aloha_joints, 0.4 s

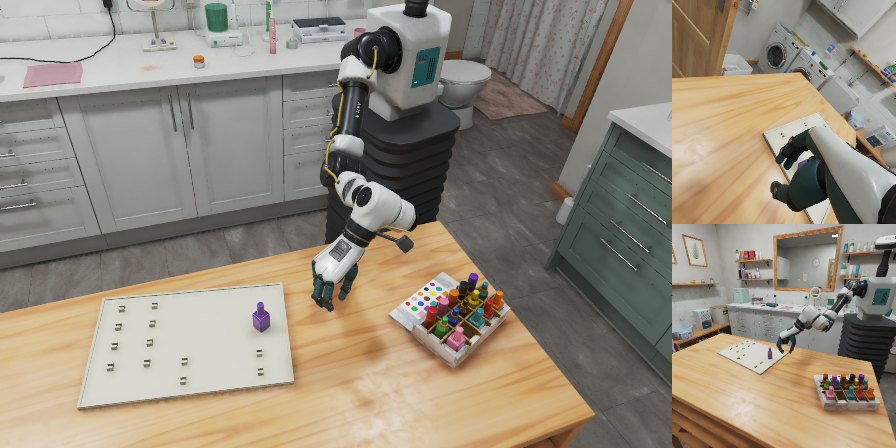R joints 36 32 74 -10 -96 64, 500 -577 135, 2 -3 -100, 13 -99 4, 23, tips 15 28 125, 23 66 126, 6 66 125, -10 40 66, -22 39 59. Torso joints 386. Base. Camera 1052 -991 923, -62 45 -64, 55 83 6
[0.636, 0.562, 1.289, -0.166, -1.673, 1.120, 0.24, 0.015, 0.028, 0.125, 0.023, 0.066, 0.126, 0.006, 0.066, 0.125, -0.010, 0.040, 0.066, -0.022, 0.039, 0.059, 0.386, 0.000, 0.000, 0.000]

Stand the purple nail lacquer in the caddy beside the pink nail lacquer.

[0.579, 0.740, 1.223, -0.047, -1.715, 1.296, 0.24, 0.014, 0.028, 0.125, 0.023, 0.066, 0.126, 0.006, 0.066, 0.125, -0.010, 0.040, 0.065, -0.021, 0.039, 0.059, 0.386, 0.000, 0.000, 0.000]
